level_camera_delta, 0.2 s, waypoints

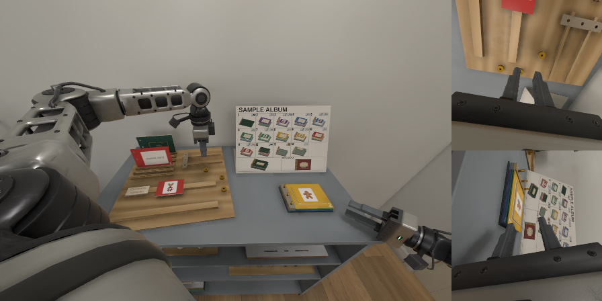R 404 441 270, -69 18 70, -24 -97 1, 40. L -83 348 454, 0 100 0, -9 0 100, 23. Base. Camera 508, 0 60 80, 100 0 0

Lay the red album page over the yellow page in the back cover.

R500500500500500500500 L442491515500499501500
